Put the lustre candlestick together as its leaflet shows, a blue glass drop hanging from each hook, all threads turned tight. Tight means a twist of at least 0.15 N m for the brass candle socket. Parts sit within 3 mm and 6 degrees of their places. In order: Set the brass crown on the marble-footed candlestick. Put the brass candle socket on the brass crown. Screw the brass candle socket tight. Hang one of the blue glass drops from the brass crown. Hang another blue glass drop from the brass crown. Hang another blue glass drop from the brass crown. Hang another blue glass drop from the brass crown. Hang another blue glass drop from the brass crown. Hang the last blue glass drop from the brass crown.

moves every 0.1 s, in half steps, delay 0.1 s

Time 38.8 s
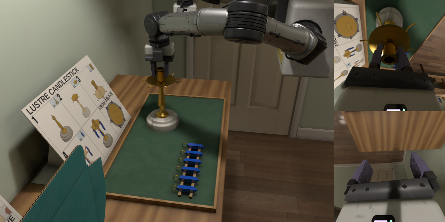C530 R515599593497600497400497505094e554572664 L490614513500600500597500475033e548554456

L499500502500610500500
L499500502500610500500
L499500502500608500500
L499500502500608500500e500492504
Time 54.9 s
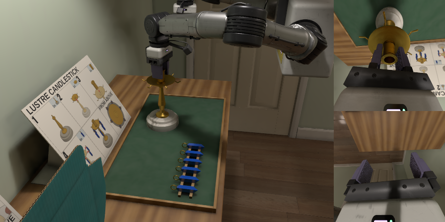C530 R515599593497600497400497505094e554572665 L490615513500600500452500412038e547557455

hold
hold
hold
L500500500500454500500
L500500500500410500500
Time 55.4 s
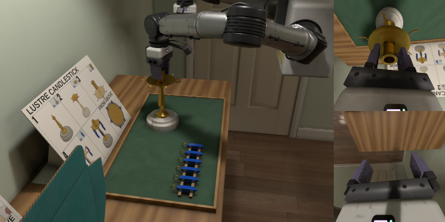C530 R515599593497600497400497505094e554572665 L490615513500600500455500411044e547557455

L499498502500392500500e501486507
L500500500500392500500
L500500500500390500500
L500500500500390500500e503484508
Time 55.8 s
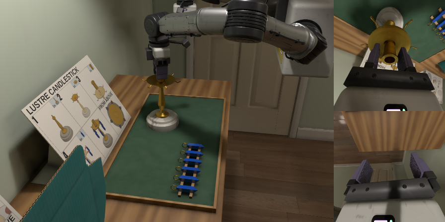C530 R515599593497600497400497505094e554572665 L490615513500600500532500405044e548553457

L500500500500390500500
L500500500500390500500
L500498500500390500500
L500498500500390500500e502482510
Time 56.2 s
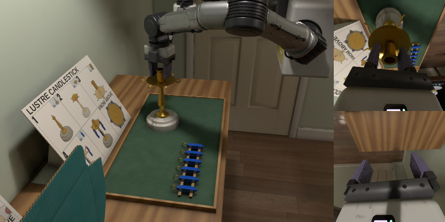C530 R515599593497600497400497505094e554572664 L490615513500600500591500458044e548549459

L500500500500392500500
L500500500500392500500
L500500500500392500500
L500500500499390502500e506476516
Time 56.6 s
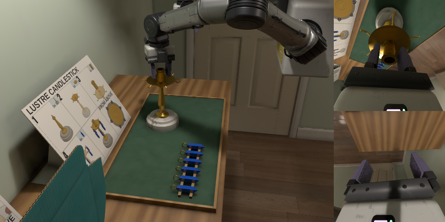C530 R515599593497600497400497505094e554572665 L490615513500600500597500526044e549545462

L500500500499390502500e503490508
L502500501500390500500e501496503
L500500500500390500500e501500498
L500500500500392500500e500498500
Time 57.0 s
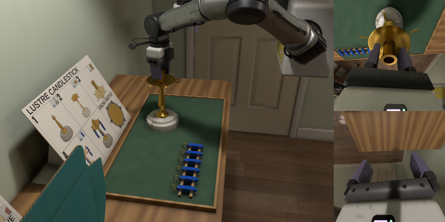C530 R515599593497600497400497505094e554572664 L490615513500600500548500588044e550542464

L500500500500392500500e501502498
L500500500500390500500e502498501
L500500500500390500500e500500500
L500498500500390500500e502496501
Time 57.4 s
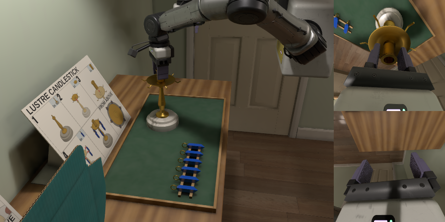C530 R515599593497600497400497505094e554572665 L490615513500600500460500592044e550542464

L500500500500392500500e500500500
L500500500500390500500e500500500
L500500500500390500500e500506496
L500500500500390500500e500498500
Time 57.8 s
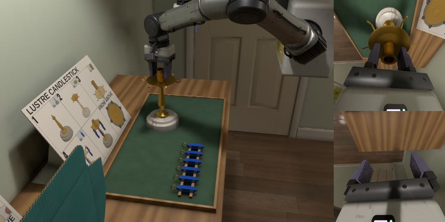C530 R515599593497600497400497505094e554572664 L490614513500600500406500535044e550541464

L500502500500390500500
L500500500500398500500
L500500500500436500500e503486512
L500498500500476500500
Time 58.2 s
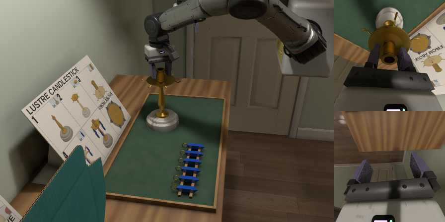C530 R515599593497600497400497505094e554572665 L490615513500600500408500462044e550538466

hold
L500500500500500500460
L500500500500502500460
L500500500500502500460
hold
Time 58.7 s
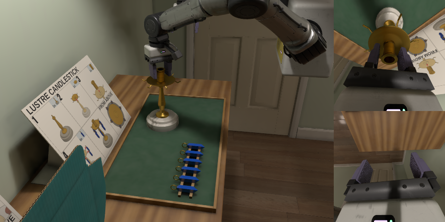C530 R515599593497600497400497505094e554572665 L490615513500600500409500458044e550538466

hold
L500500500500500500465
hold
hold
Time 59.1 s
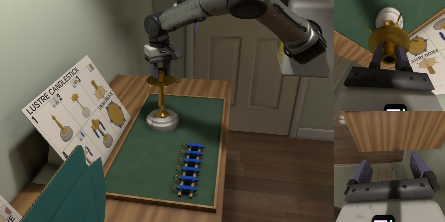C530 R515599593497600497400497505094e554572665 L490614513500600500409500458033e550538466

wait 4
L500500500500544500500
L500500500500588500500
L500500500500608500500e495530478
L500500500500610500500
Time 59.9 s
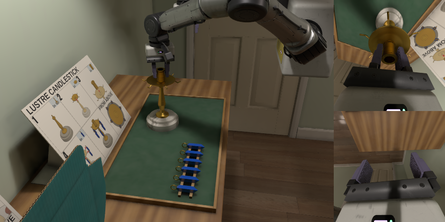C530 R515599593497600497400497505094e554572665 L490615513500600500400500498033e550540465

L500500500500610500500
L500500500500608500500e495526482
L500500500500608500500
L499500502500608500500
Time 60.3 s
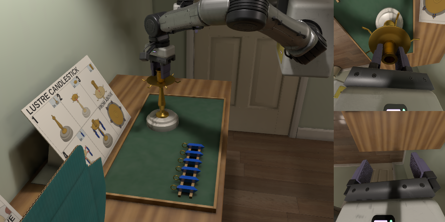C530 R515599593497600497400497505094e554572664 L490615513500600500429500571033e549546461

L499500502500610500500e494524489
L499500502501610498500
L499500502501608498500
L499500502500608500500e497518492
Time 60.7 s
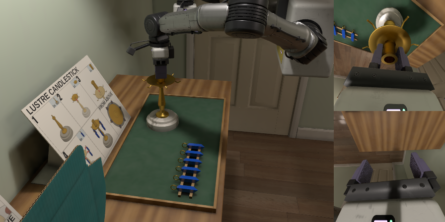C530 R515599593497600497400497505094e554572664 L490615513500600500501500600033e548551458

L499500502500610500500
L499500502500610500500
L499500502500610500500
L499500502500610500500e500500500
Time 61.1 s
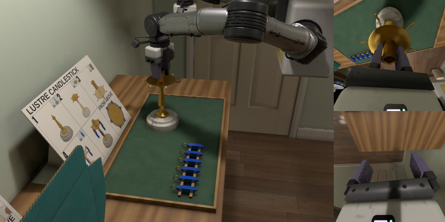C530 R515599593497600497400497505094e554572664 L490615513500600500573500568033e548554457

L499500502501610498500
L499500502501610498500e500494504
L499500502500610500500
L499500502500610500500
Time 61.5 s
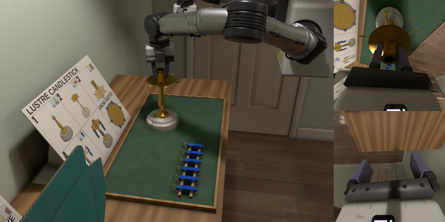C530 R515599593497600497400497505094e554572664 L490615513500600500600500505033e548554457

L499500502500610500500e498502499
L499500502500608500500
L499500502500610500500
L499500502500610500500e500496504
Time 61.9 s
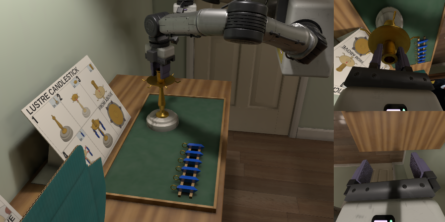C530 R515599593497600497400497505094e554572664 L490615513500600500566500425033e547554456

L499500502500610500500
L499500502498610499500
L500500500498610499500
L500500500500604500511
